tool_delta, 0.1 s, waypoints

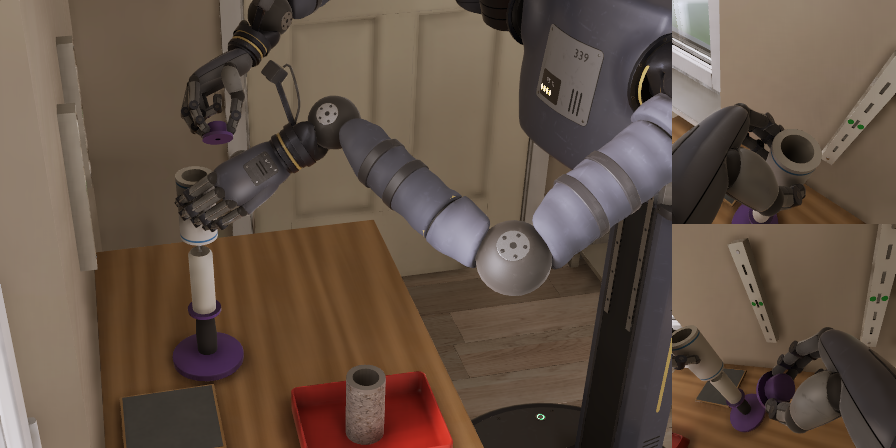R -184 764 1505, 12 67 -74, -99 -1 -17, 25, tips 15 26 124, 24 65 126, 6 67 125, -10 41 60, -22 40 55. L -193 771 1306, -66 63 40, 52 0 85, 46, tips 15 -16 124, 21 -77 125, 4 -78 125, -12 -73 122, -27 -74 109. Base. Camera 1067, 0 53 85, 100 0 0

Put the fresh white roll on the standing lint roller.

R500500500501500499485t500505499i500497499m500497499r500500499l500500500 L475498519501500499486t500493499i500506499m500502499r500500500l500500500 B500500500
